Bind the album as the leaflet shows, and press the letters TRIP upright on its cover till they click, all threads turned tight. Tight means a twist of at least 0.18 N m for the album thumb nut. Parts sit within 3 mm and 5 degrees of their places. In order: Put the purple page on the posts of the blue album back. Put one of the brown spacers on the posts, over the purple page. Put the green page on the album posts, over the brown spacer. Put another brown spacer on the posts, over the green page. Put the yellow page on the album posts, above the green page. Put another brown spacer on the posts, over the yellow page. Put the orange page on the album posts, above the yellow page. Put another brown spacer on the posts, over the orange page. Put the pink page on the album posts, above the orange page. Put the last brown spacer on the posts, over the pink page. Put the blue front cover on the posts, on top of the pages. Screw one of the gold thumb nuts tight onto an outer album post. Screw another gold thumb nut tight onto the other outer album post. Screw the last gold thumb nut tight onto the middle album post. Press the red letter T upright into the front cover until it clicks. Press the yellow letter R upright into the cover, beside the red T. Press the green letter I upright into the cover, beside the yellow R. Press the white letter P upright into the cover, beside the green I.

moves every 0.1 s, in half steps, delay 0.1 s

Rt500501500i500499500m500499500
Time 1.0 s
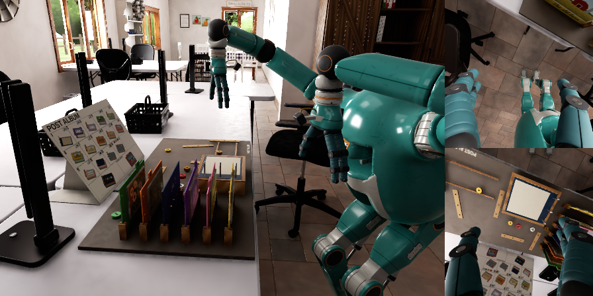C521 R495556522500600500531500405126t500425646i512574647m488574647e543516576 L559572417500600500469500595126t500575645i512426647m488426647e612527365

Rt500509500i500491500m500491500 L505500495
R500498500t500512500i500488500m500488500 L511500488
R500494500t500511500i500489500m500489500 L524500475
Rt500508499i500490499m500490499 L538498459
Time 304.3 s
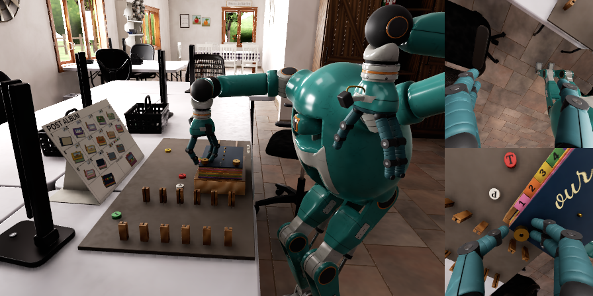C521 R483600490499600501580500560035t500474645i512527647m488526647e487552563 L570555388500600500466500594126t500575645i512426647m488426647e644509389

R502490498
R501484504500498500500
R502474511500494500500
R504472528500484500500
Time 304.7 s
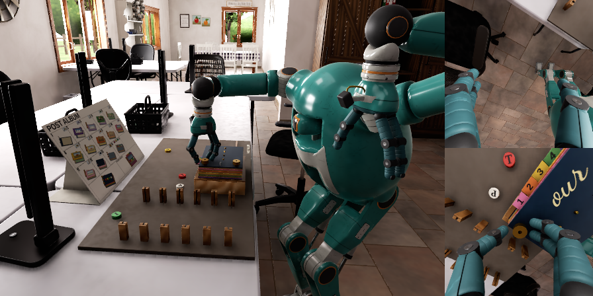C521 R484598490500600501580500560035t500474645i512526646m488525647e487550564 L570555388500600500466500594126t500575645i512426647m488426647e644509389

R507476549500474500500
R512490572500462500500
R515502589500452500500
R516508600500446500500
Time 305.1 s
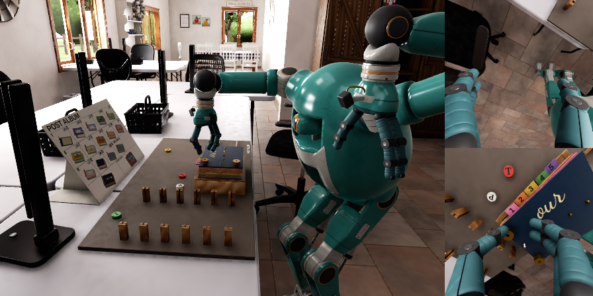C521 R486594502499600501564500576034t500474645i512526646m488525647e488548578 L570555388500600500466500594126t500575645i512426647m488426647e644509389

R518510602500444500500
R518512602500444498500
R518512602500444498500
R518512602500444498500
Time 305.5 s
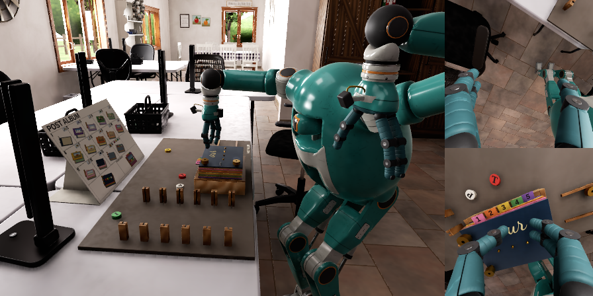C521 R490596525499600500528500596034t500474645i512526646m488525647e496546601 L570555388500600500466500594126t500575645i512426647m488426647e644509389

R518512602500442500500
R518510602500442500500
R518510602500444500500
R516516600500446500500
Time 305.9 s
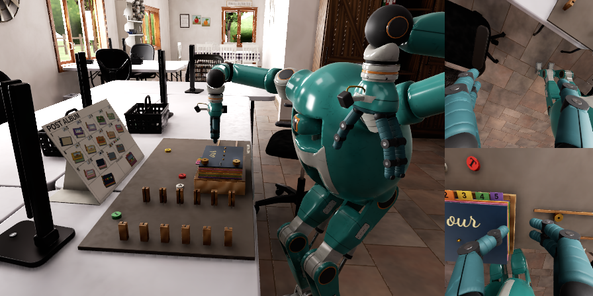C521 R494599547499600500486500599034t500474645i512526646m488525647e513537622 L570555388500600500466500594126t500575645i512426647m488426647e644509389

R516524594500448500500
R513536579500456498500
R510550564500464500500
R506558544500476500500
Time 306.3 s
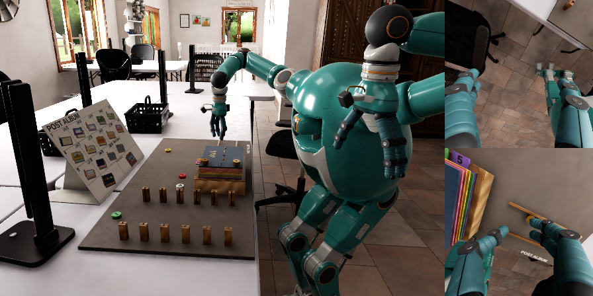C521 R497605565500600500452500588034t500474645i512526646m488525647e529524630 L570555388500600500466500594126t500575645i512426647m488426647e644509389

R504556526500486500500
R501544513500492500500
R501528504
R500512500
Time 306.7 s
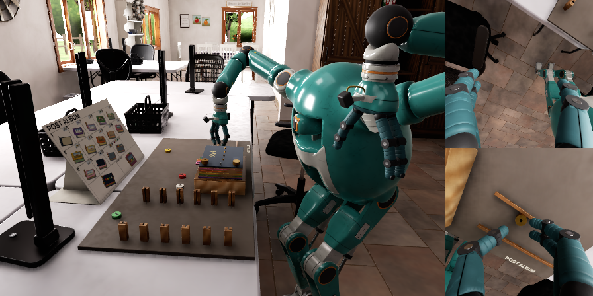C521 R498616571500600500444500583034t500474645i512526646m488525647e529526631 L570555388500600500466500594126t500575645i512426647m488426647e644509389

R500504500
hold
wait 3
R500502500
R498504500
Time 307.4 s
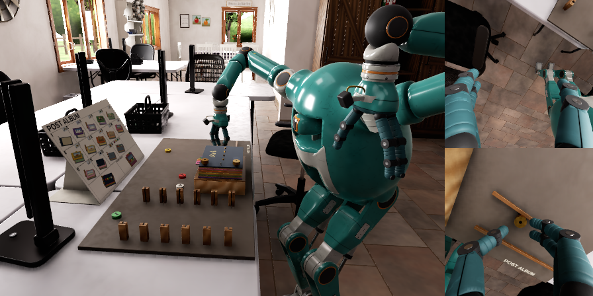C521 R498617571500600500444500583034t500474645i512526646m488525647e529526631 L570555388500600500466500594126t500575645i512426647m488426647e644509389

R498508500
R498510500
R498512500500498500500
R498512502
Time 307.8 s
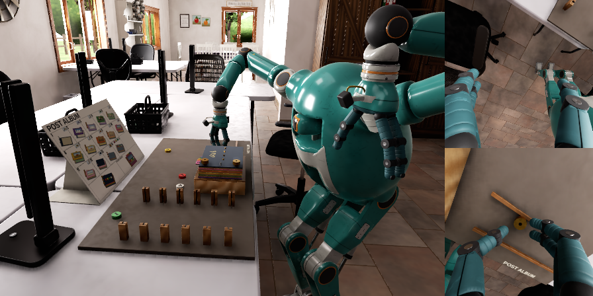C521 R497619571500600500443500582034t500474645i512526646m488525647e528528631 L570555388500600500466500594126t500575645i512426647m488426647e644509389

R498510502
R500510500
R500510500
R500510500
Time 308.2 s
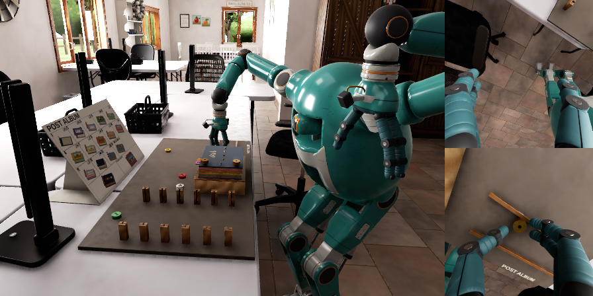C521 R497621571500600500443500582034t500474645i512526646m488525647e527529631 L570555388500600500466500594126t500575645i512426647m488426647e644509389

R500512500
R500512500
R500508500
R500504500
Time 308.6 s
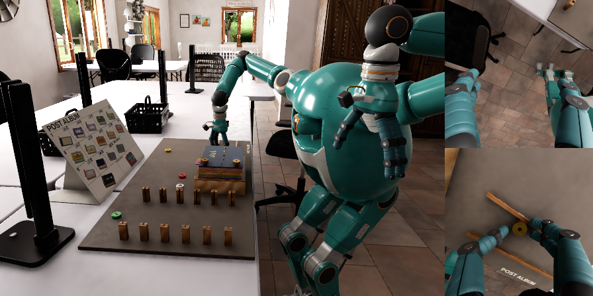C521 R497623571500600500443500582034t500474645i512526646m488525647e526531630 L570555388500600500466500594126t500575645i512426647m488426647e644509389

R500502500
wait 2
Rt500505500i500495500m500495500
hold
Rt500505500m500495500
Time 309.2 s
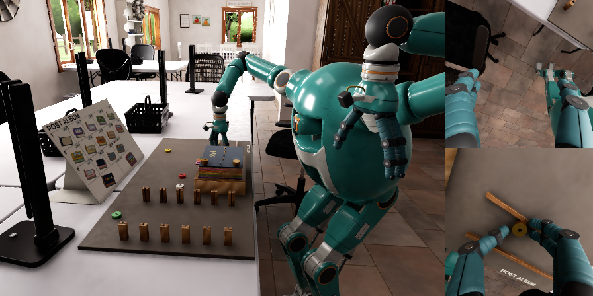C521 R497624571500600500443500582028t500477645i512523646m488522647e526531630 L570555388500600500466500594126t500575645i512426647m488426647e644509389

Rt500505500i500495500m500495500
Rt500505500i500495500m500495500
Rt500505500m500495500
Rt500505500i500495500m500495500
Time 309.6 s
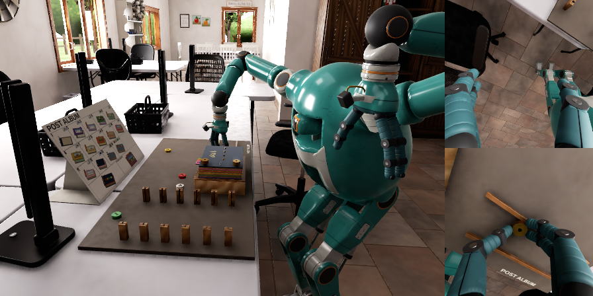C521 R497624571500600500443500582018t500482646i512518647m488517647e526531630 L570555388500600500466500594126t500575645i512426647m488426647e644509389

Rt500501500i500499500m500499500
Rt500509496i500494497m500493497
Rt500517492i500488495m500487495
Rt500521490i500484494m500484493
R502498500m500484493
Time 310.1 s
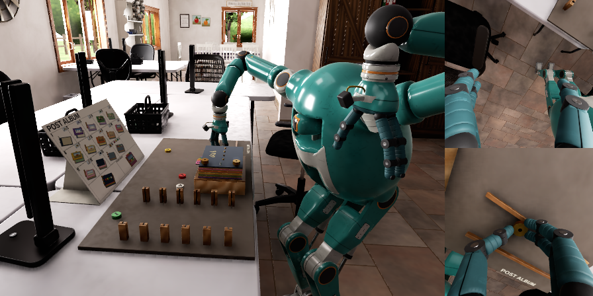C521 R497624571500600500443500582015t500484645i512516646m488516646e526531630 L570555388500600500466500594126t500575645i512426647m488426647e644509389

R502492498m500483493
R503480495500496500500
R503468488500490500500i500485494
R503452476500480500500
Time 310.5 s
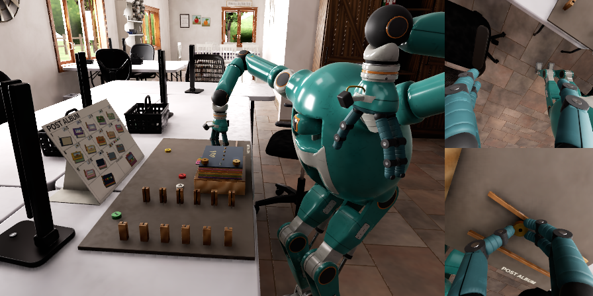C521 R498621570500600500441500581014t500485645i512516646m488516646e527529630 L570555388500600500466500594126t500575645i512426647m488426647e644509389

R502440462500468500500
R502432447500456500500
R500430436500446500500e460518477
R498438434500442500500e449528470
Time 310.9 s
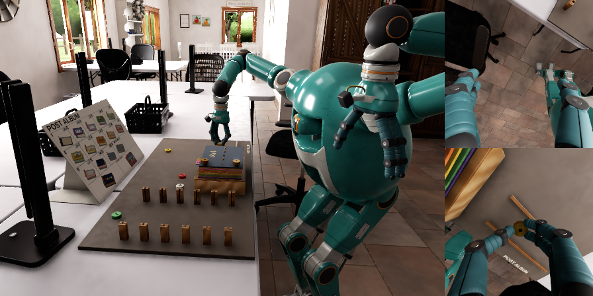C521 R498608561500600500422500563014t500485645i512516646m488516646e522531628 L570555388500600500466500594126t500575645i512426647m488426647e644509389

R499450432500440500500e440536458
R501468431500440498500
R501480431500442500500
R499486430500442500500
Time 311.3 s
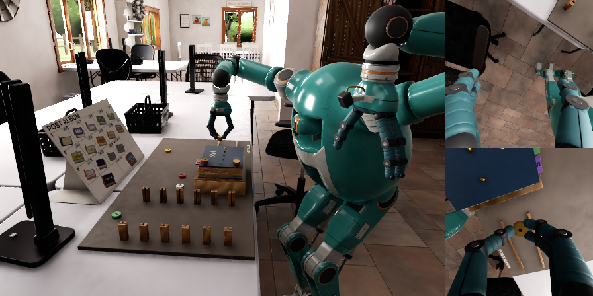C521 R498598546500600500403500523014t500485645i512516646m488516646e509539618 L570556388501600500466500594126t500575645i512426647m488426647e644509389

R499492430500440500500
R499494430500440500500
R499494430500440500500
R499492430500442500500
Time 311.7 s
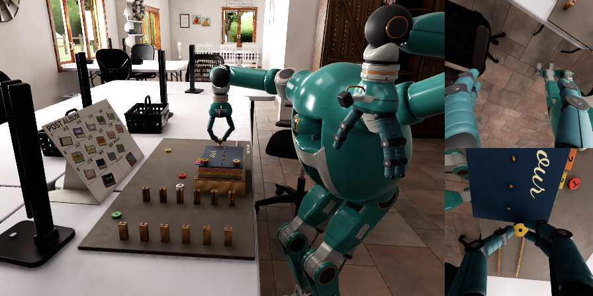C521 R498596531500600501402500478014t500485645i512516646m488516646e497547603 L570555388501600500466500594126t500575645i512426647m488426647e644509389

R501492431498442500500
R501494431498440502500
R499494430500440502500e474506426
R499492430500440500500e478502425
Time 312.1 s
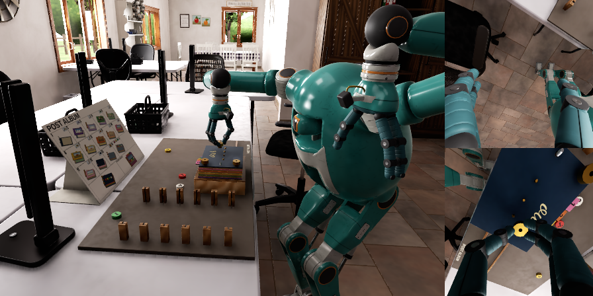C521 R498595516500600500422500438014t500485645i512516646m488516646e490550586 L570555388501600500466500594126t500575645i512426647m488426647e644509389

R501492433498442500500e483496429
R501494431498440500500e486480433
R501494433500442502500e489480432
R500494434500444502500e493490433
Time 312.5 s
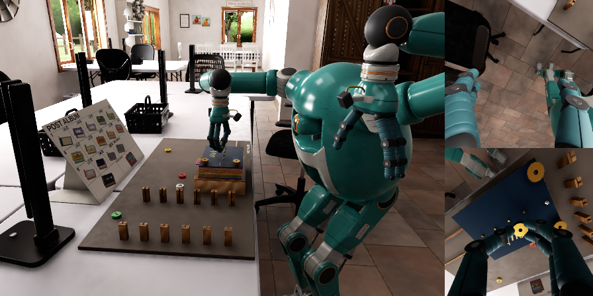C521 R498593501500600501456501410014t500485645i512516646m488516646e487547571 L570555388501600500466500594126t500575645i512426647m488426647e644509389

R499500440498448500500
R498502452498460500500
R501506467498472500500
R502506484500484500500
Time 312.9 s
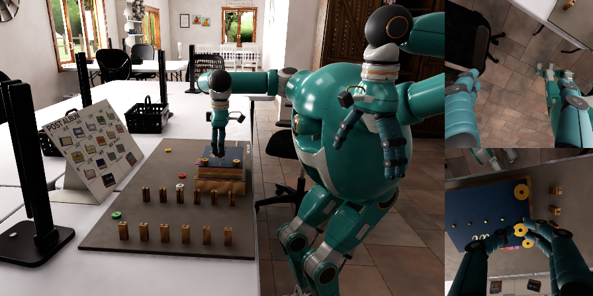C521 R498593489500600500488500401014t500485645i512516646m488516646e487548561 L570555388501600500466500594126t500575645i512426647m488426647e644509389

R499506494
R500504498
hold
hold
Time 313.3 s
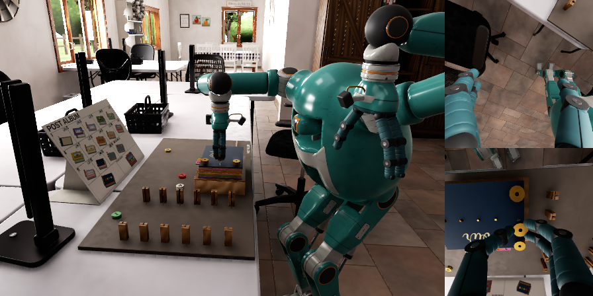C521 R498594488500600501493501400014t500485645i512516646m488516646e487548560 L570555388500600500466500594126t500575645i512426647m488426647e644509389

hold
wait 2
R500502502498500502500
R502504502
R503504505498500502500
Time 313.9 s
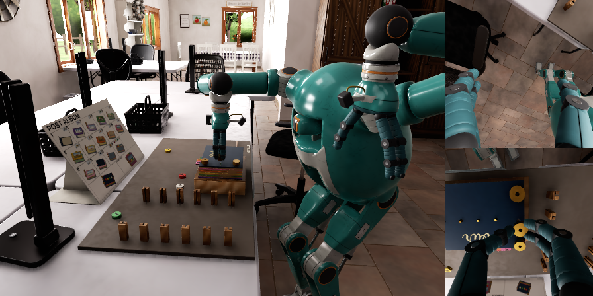C521 R498595488499600499493499400014t500485645i512516646m488516646e487549561 L570555388500600500466500594126t500575645i512426647m488426647e644509389

R503506505498500502500
R502508502
R500510500
R500510500
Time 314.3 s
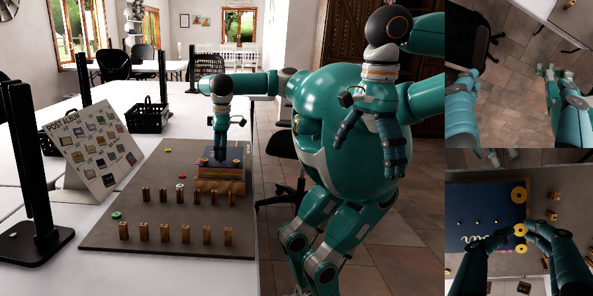C521 R498597489499600498493498400014t500485645i512516646m488516646e487550562 L570555388500600500466500594126t500575645i512426647m488426647e644509389

R500510500
R500512500
R500510500
R500508500
